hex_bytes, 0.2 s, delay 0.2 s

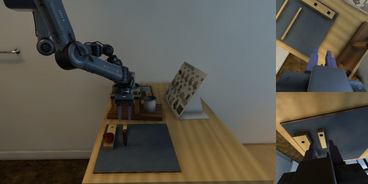R -72 459 942, 0 91 -41, 100 0 2, 38. L -118 350 1371, 39 91 16, 36 1 -93, 23. Base. Camera 528, 0 32 95, 100 1 0

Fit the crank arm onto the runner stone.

84C8058B9800800800973800800800800800800C21800800800
